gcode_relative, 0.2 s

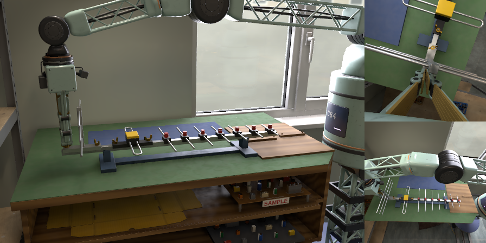R 1141 1 907, -1 -1 -100, -17 99 0, 3. Base. Camera 1039 1135 1293, -23 -93 -29, -97 24 0

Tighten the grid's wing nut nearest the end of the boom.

G91 G1 X-0.9 Y-0.3 Z-0.1 A0.3 B-0.3 C-0.2 S18.6
